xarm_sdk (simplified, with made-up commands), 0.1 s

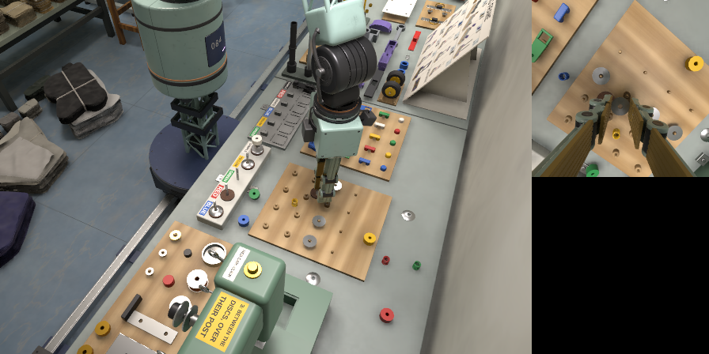R 687 -462 845, 1 -1 -100, 51 -86 1, 30. Base. Camera 817 -1062 1590, -27 59 -76, 91 42 0
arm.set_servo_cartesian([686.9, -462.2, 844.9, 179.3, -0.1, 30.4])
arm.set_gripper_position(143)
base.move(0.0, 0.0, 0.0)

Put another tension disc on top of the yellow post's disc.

arm.set_servo_cartesian([637.5, -457.5, 858.0, 179.9, -0.1, 33.9])
arm.set_gripper_position(125)
base.move(0.1, 0.0, 0.0)
